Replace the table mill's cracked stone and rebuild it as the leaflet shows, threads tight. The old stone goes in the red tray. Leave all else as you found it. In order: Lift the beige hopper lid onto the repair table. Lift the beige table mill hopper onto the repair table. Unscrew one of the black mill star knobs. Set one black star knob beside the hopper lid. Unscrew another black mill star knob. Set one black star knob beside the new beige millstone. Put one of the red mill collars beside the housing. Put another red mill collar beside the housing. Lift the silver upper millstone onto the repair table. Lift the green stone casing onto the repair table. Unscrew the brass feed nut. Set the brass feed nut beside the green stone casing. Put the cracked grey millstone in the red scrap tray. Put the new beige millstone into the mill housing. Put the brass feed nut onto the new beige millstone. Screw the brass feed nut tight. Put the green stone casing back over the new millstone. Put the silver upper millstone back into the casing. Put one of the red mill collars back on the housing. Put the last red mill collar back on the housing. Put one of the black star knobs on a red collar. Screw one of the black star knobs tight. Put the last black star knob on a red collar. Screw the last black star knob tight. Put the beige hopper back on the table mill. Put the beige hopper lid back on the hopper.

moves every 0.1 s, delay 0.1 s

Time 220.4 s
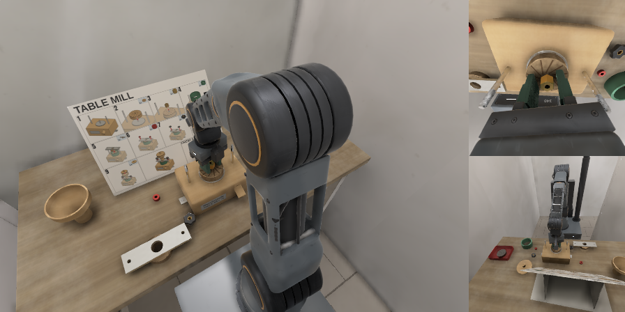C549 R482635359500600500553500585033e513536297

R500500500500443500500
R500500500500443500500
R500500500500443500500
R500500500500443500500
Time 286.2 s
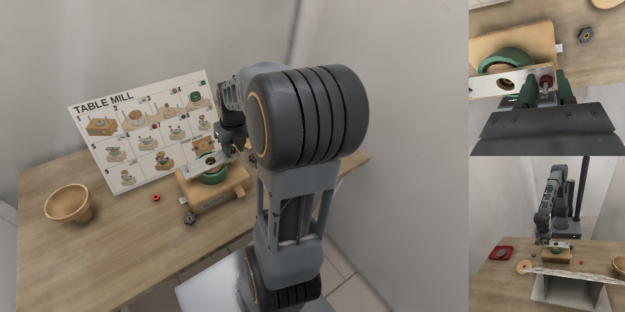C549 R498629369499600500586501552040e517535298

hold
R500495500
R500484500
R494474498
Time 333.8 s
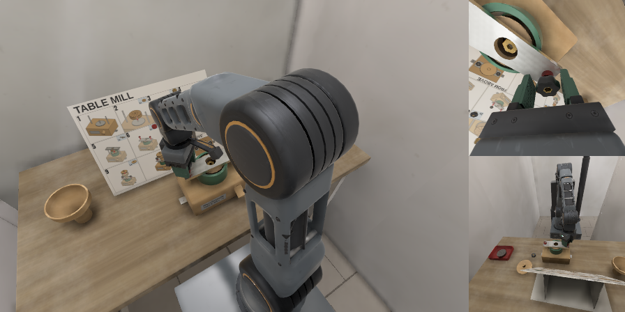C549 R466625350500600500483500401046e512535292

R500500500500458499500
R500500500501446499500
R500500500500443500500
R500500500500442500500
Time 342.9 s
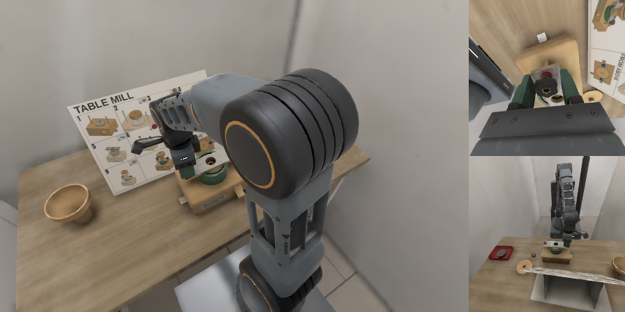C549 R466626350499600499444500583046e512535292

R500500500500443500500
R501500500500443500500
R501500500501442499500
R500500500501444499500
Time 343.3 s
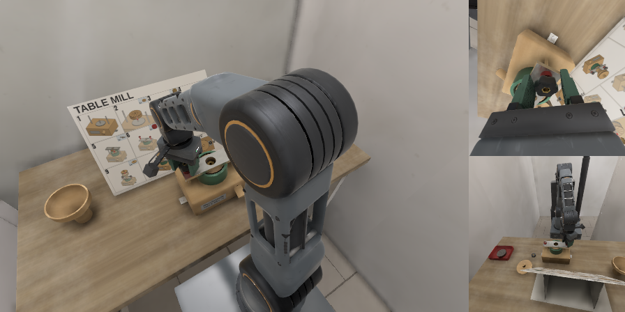C549 R466626350500600499401500511046e512535292

R500500500500462500500
hold
R500500500500498500500
R500500500500500500500
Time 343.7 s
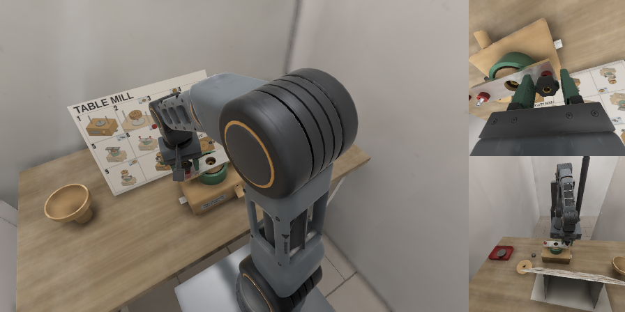C549 R466626350500600500406500466046e512535292

hold
R500500500500500500460
R500500500500500500460
R500500500500500500460
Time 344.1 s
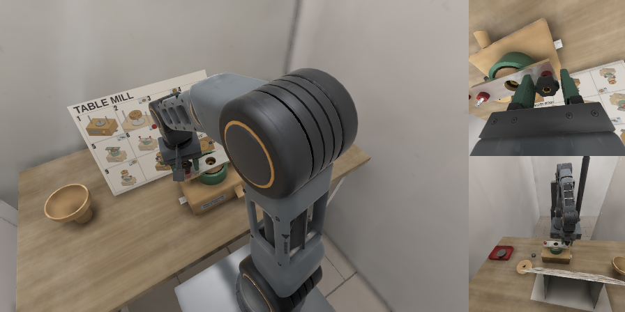C549 R466626350500600500406500466046e512535292

hold
R500500500500500500462
hold
R500500500500502500500
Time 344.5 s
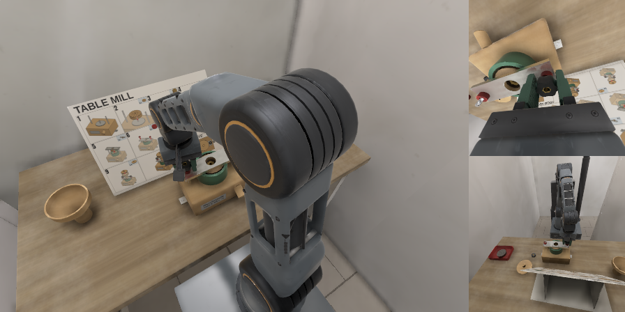C549 R466626350500600500406500466032e512535292

R500500500500518500500
R500500500500539500500
R500500500500550500500
R500500500500552501500
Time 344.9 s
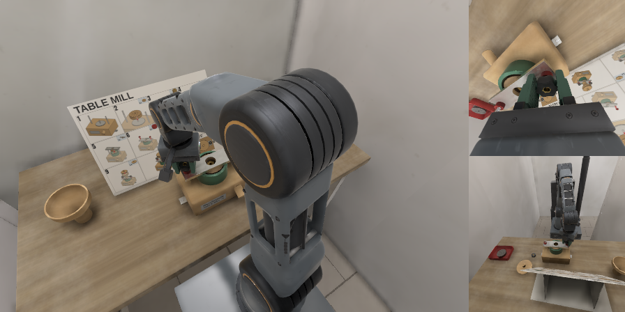C549 R466626350500600500401500514032e512535292

R499500500500552501500
R499500500500552501500
R499500500500552501500
R499500500500552501500
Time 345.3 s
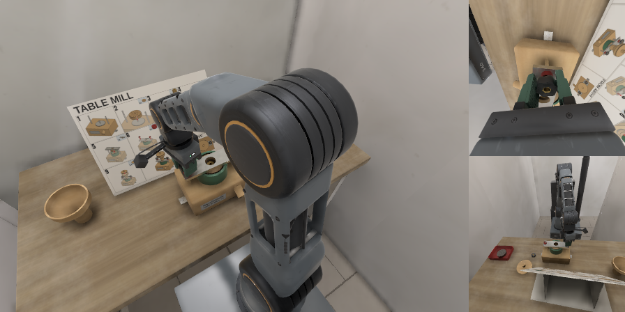C549 R466626349500600499441501580032e512535292

R499500501500552501500
R499500501501553501500
R498500501501553501500
R498500501501552501500
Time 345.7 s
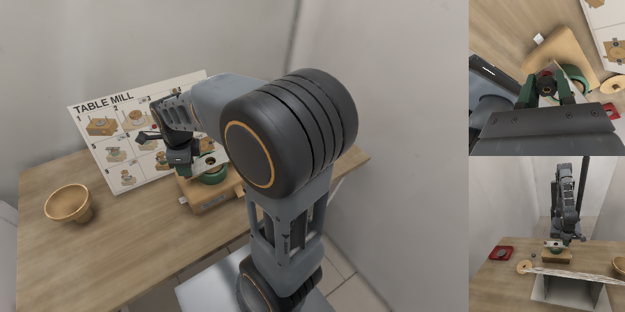C549 R466626349500600499526501597032e512535292

R498500501501552501500
R499500502501552501500
R499500502501552501500
R499500502501553501500
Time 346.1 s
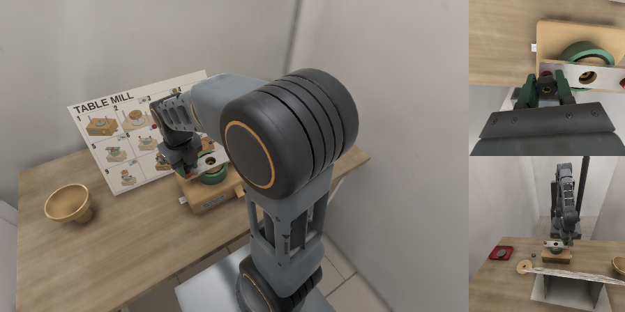C549 R466626349500600499587500550032e512535292

R499500502501553500500
R499500502501552500500
R499500502501552500500
R499500502501552500500
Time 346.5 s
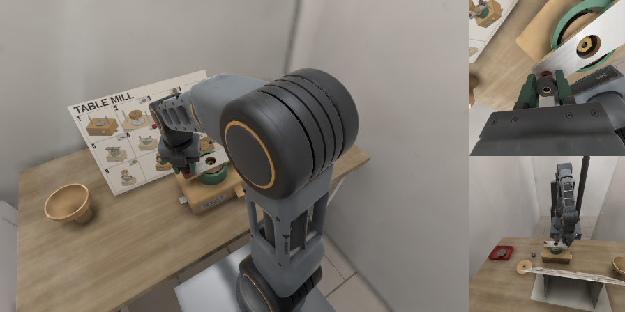C549 R466626349500600500596500473032e512535292

R500500502501540500500
R500499502501524500500
R500500502501516500500
R500500502501514500500
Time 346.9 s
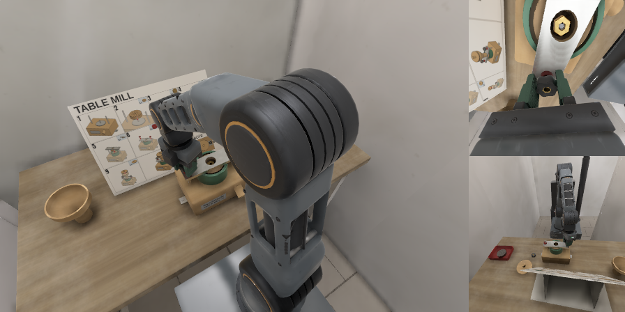C549 R466626349500600500581500441032e512535292

R500500502501514500500
R500500502501514500500
R500500502501514500500
R500500502501513500500
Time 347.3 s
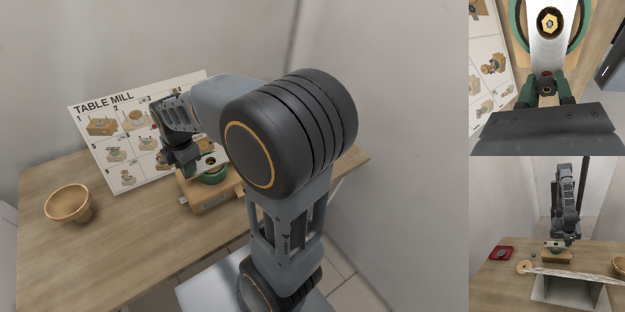C549 R466626349500600500567500425032e512535292

R500500502501514500500
R500499502501514500500
R500499502501514500500
R500499502501513500500
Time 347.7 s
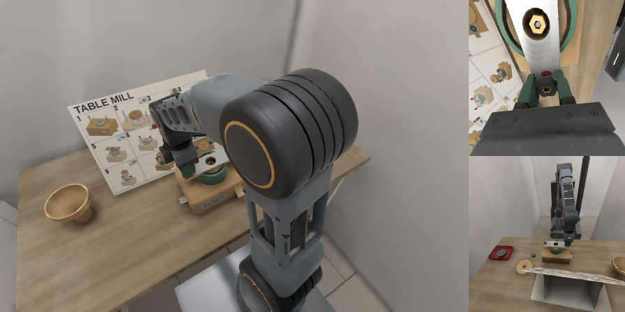C549 R466626349500600500549500413032e512535292

R500499502501509500500
hold
hold
R500500500500500500500
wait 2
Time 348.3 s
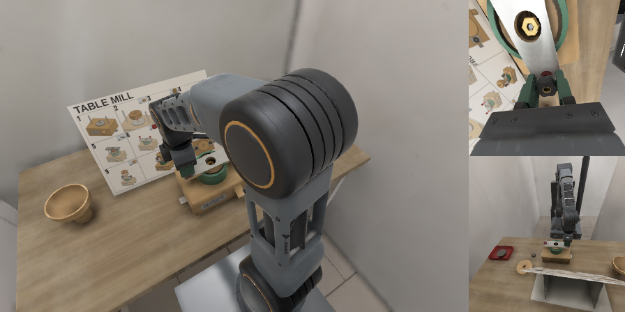C549 R465626349500600500542500409032e512535292

hold
R500500500500500500517
hold
hold
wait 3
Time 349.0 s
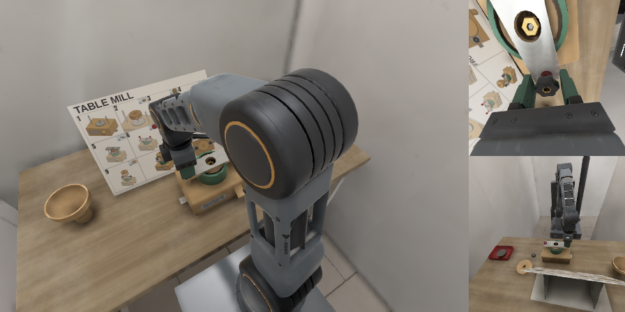C549 R465626349500600500542500409049e512535292

hold
R500493501
R501482501
R504470503501500500500
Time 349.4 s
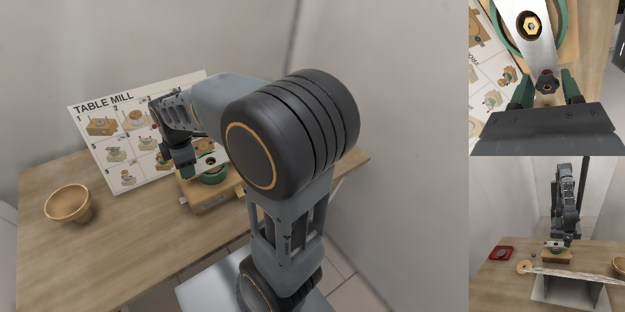C549 R466622349500600500542500409049e513534290

R507460505501499500500
R518468513500488499500
R533487524500472499500
R542503531499460499500
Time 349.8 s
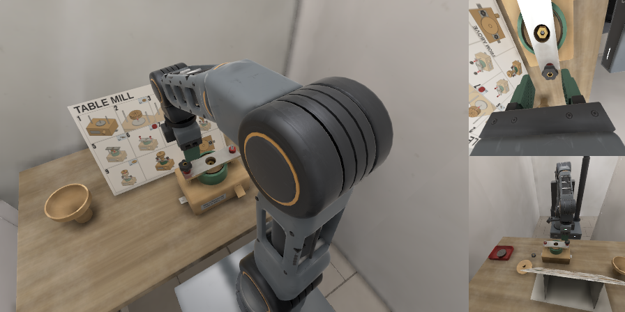C549 R474610356500600501559500419049e517534287

R545510533500455499500
R545513533500453500500
R545513532500452499500
R545513533500452499500
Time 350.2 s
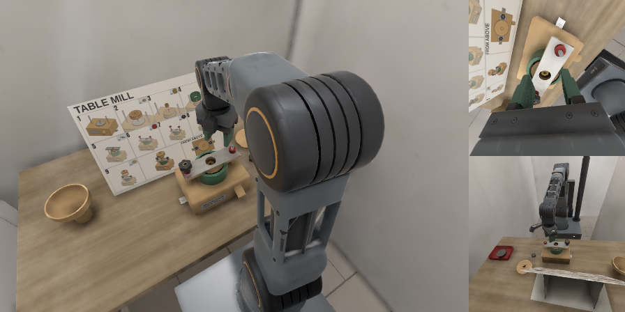C549 R495616372500600500599500486049e517535294

R545514533500453499500
R543517532501455499500
R541521530501458499500
R531529522500470499500
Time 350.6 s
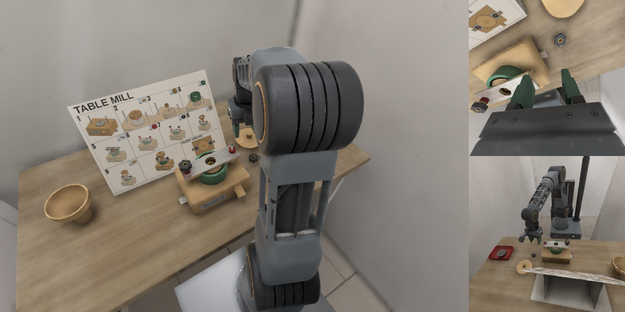C549 R514623385500600500588500548049e519538307

R518537513500487500500
R507540506
R502540502
R500540500
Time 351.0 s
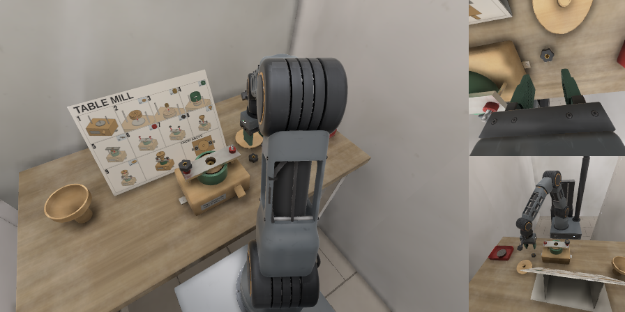C549 R517641387499600500585501553049e520542317

R500539500
R500533500
R500525500
R500515500
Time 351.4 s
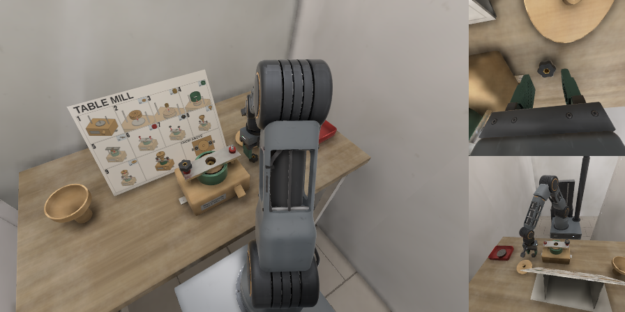C549 R517653387500600500585500553049e519547324

hold
hold
hold
hold
R499510500
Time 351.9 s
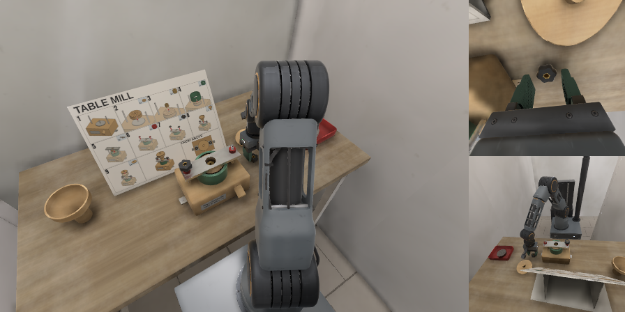C549 R517654387500600500585500553049e519547325

R499518499
R500519500
R500514500
R500508500
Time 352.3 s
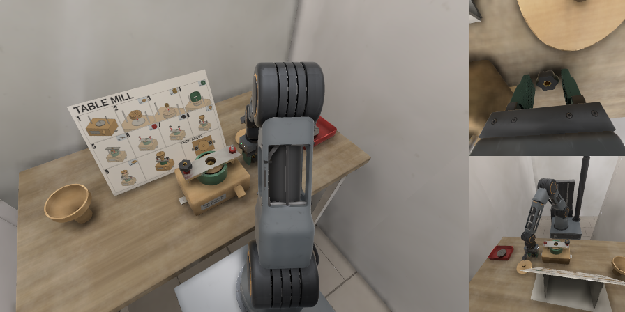C549 R517661387500600500585500553049e519550329

hold
hold
hold
R500500500500499500460
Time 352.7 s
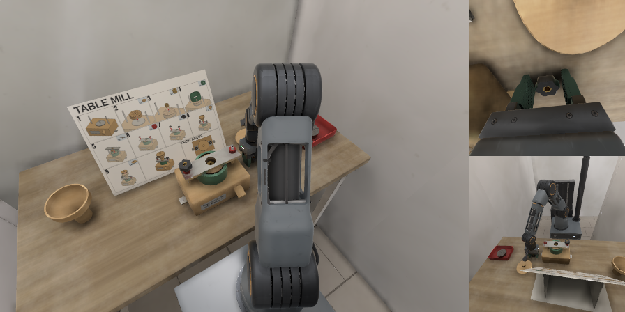C549 R517663387500600500585500553049e519551329

R500500500500499500460
R500500500500500500460
hold
hold
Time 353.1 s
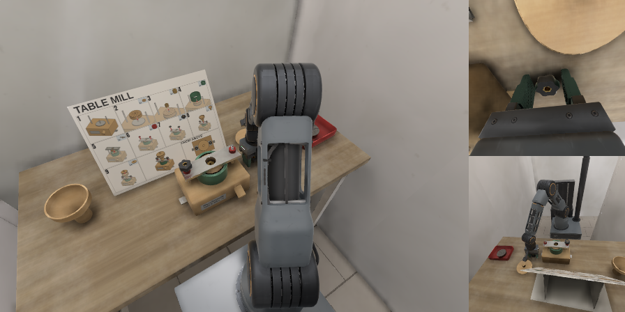C549 R517663387500600500585500553042e519551330

R500500500500500500460
hold
hold
R500495500
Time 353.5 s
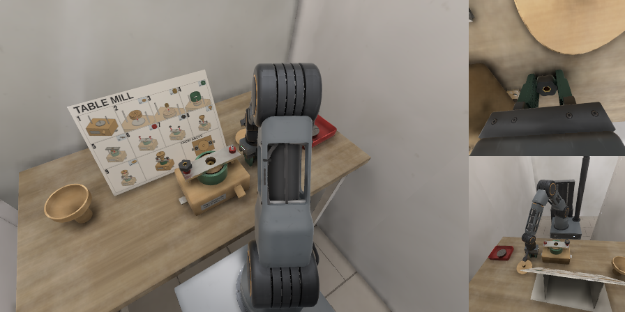C549 R517663387500600500585500553032e519551330

R500487500
R500475500
R499464499
R498462497500497500500
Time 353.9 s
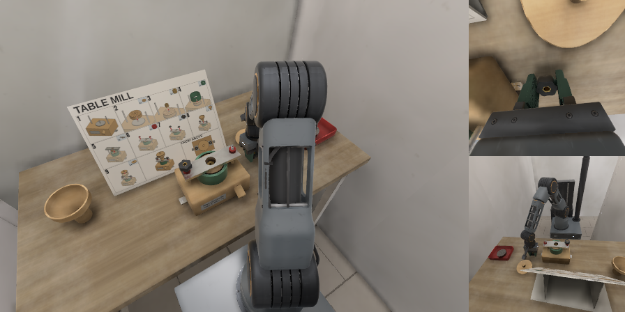C549 R516650387500600500584500554032e519546323

R496467496500491499500
R494474495500480499500
R492478493500468500500
R491481492500460500500
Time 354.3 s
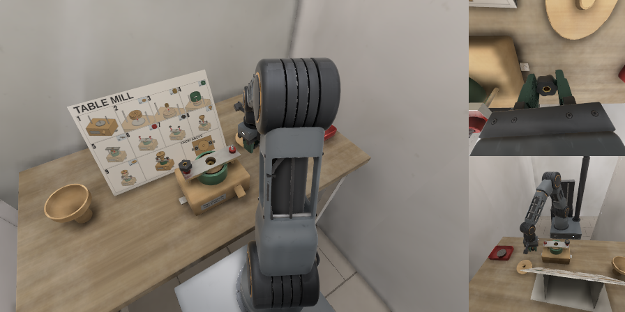C549 R514640385500600501565499576032e519541315

R490482491499456500500
R490482490499454500500
R490482490500453500500
R489483490500452500500
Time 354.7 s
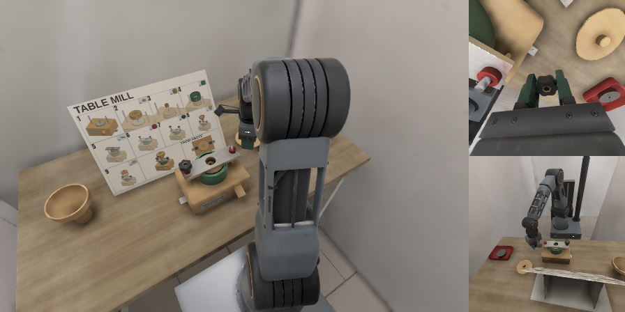C549 R510632380500600500502500600032e518538308

R489483490500452500500
R489483490500452500500
R489482490500453500500
R490482490500454499500
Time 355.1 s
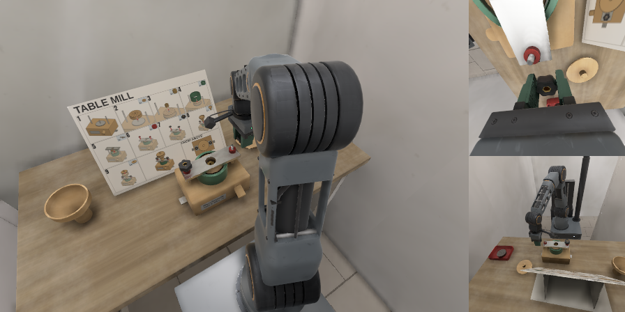C549 R505624376500600500435499576032e518536301

R490483490500454499500
R489484489499456500500
R487486488499460500500
R489494490500470500500
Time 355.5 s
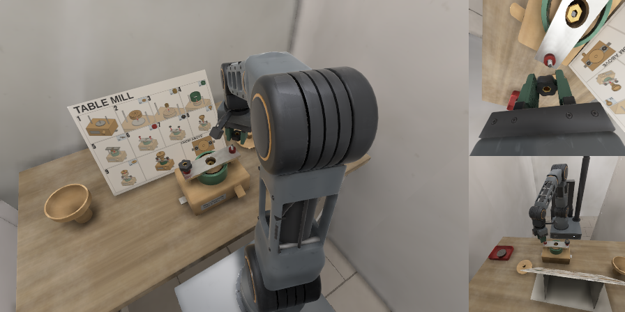C549 R500617371500600500402500519032e518535295

R492507493500486500500
R496511497
hold
hold
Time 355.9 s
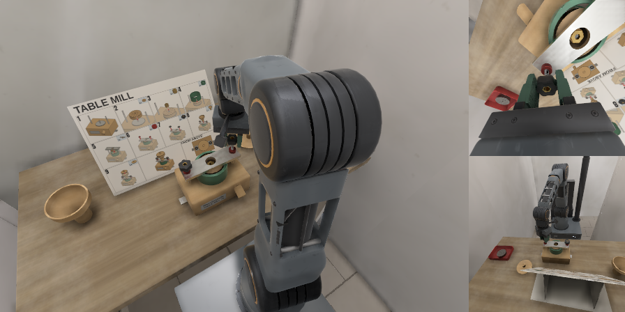C549 R498620369500600500400500507032e517535294

hold
hold
R500500500
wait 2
R500501500
R500504500
R500505500
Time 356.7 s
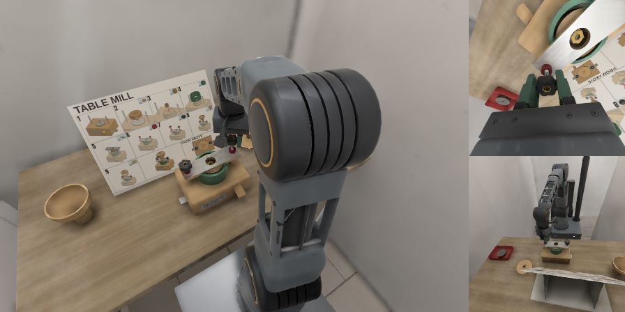C549 R498621369500600500400500507032e517535295

R500505500
R500506500
R500506500
R500505500
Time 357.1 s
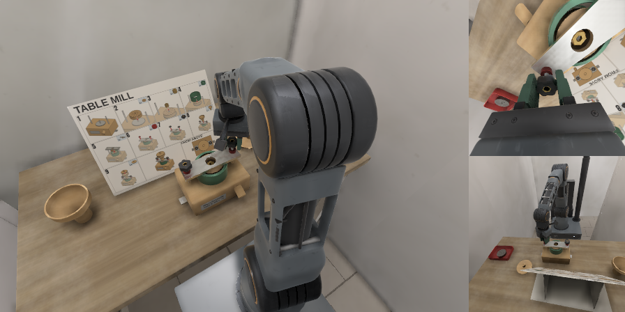C549 R498623369500600500400500507032e517535296

R500504500
R500503500
hold
hold
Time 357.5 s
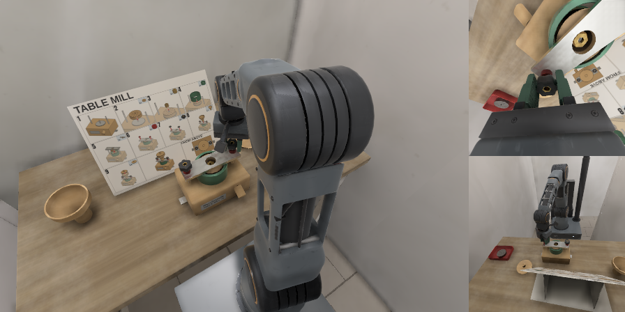C549 R498624369500600500400500507032e517535297

R500501501500524500500
R500501501500548500500
R500501501501557500500
R500501501501558500500
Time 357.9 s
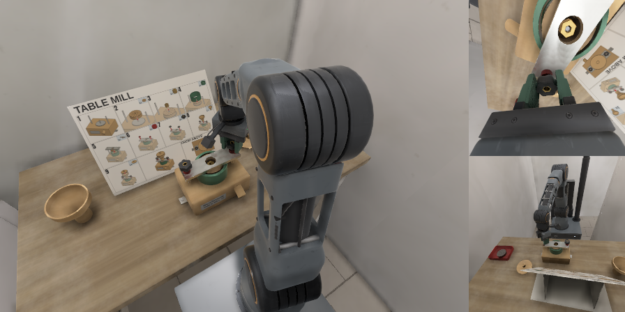C549 R498624369500600500420500560032e517535297

R500501501501558501500
R499501501501558501500
R499501501501558500500
R499501501501557500500
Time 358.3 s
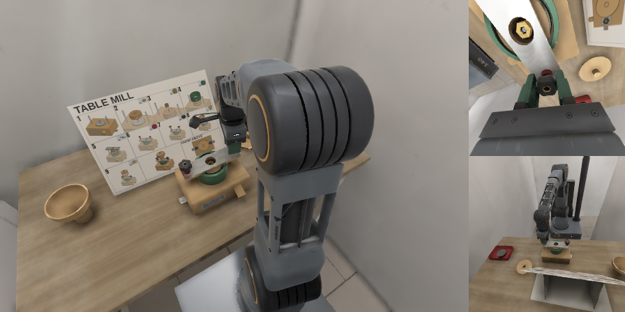C549 R498624369500600500495500600032e517535297

R499501501501558500500
R499501501501558500500
R499501502501558500500
R499501502501557500500
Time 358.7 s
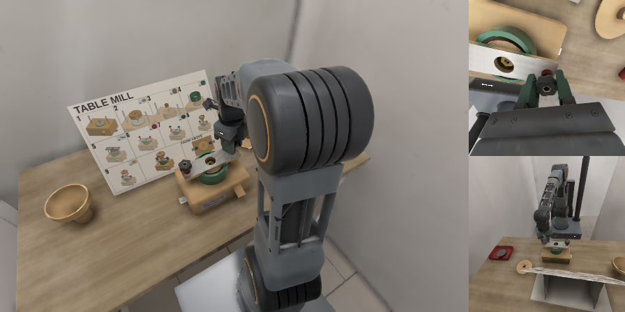C549 R498625369500600499573500568032e517535297

R500501502501558500500
R500501502501558500500
R500501502501558500500
R500501502501558500500
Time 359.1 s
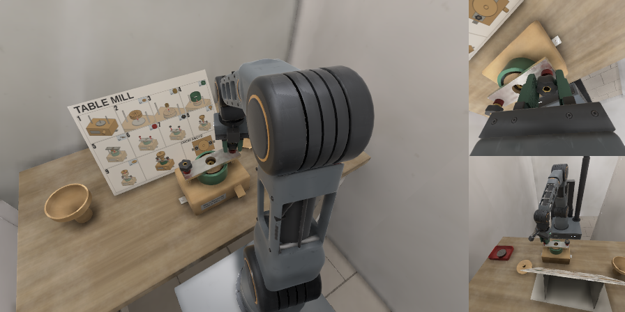C549 R498625369500600499599500488032e517535297

R500501502501558500500
R500501502501558500500
R500501502501558500500
R500501502501557500500
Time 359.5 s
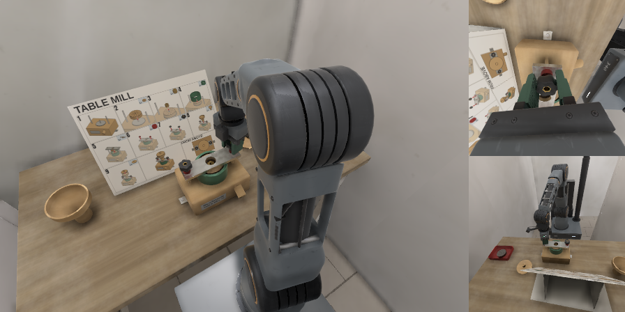C549 R498625369500600499554500416032e517535297

R501501502501557500500
R501501502500558500500
R501501501500558500500
R501501501501554500500
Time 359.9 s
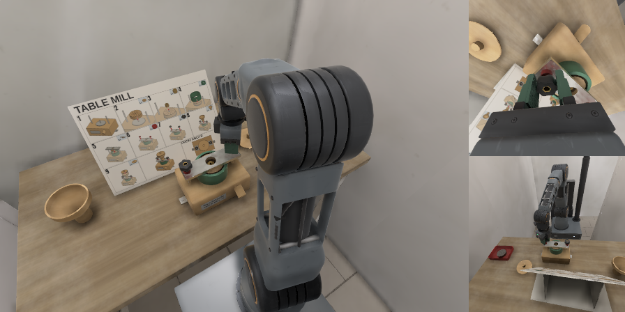C549 R498625369500600500462499408032e517535297

R501501501500534500500
R501501501500512500500
hold
hold
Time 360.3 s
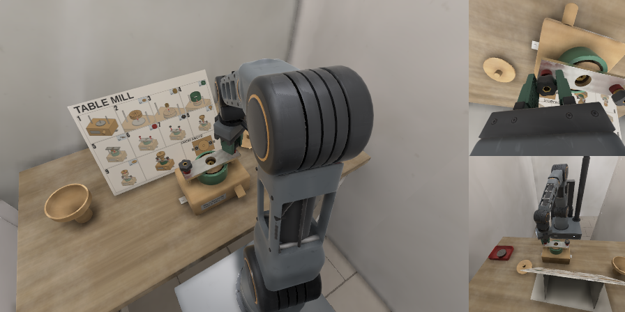C549 R498625369500600500444500417032e517535297

R500500500
hold
hold
hold
R500500500500500500514
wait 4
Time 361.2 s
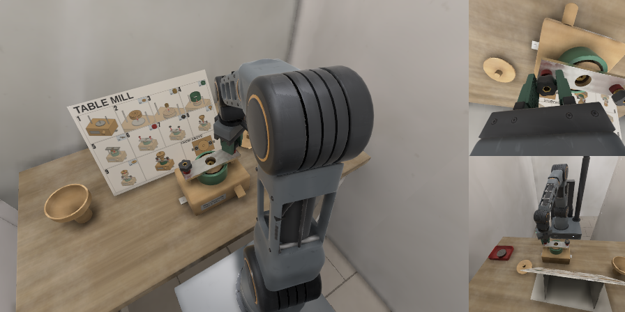C549 R497625369500600500444500417039e517535297

hold
R501500501500491500500
R501501501500469500500
R500501500500451500500
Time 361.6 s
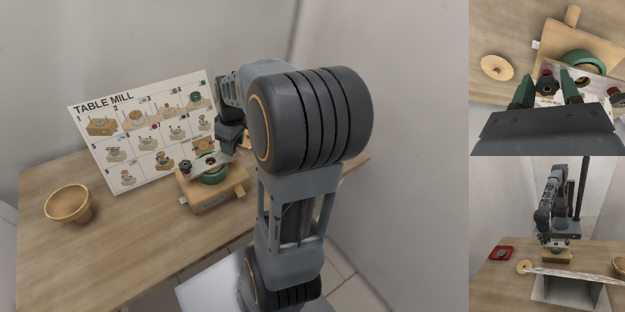C549 R498625369500600500463500407046e517535297

R500501500500444499500
R500500500500442499500
R500500500500442500500
R500500500500443500500
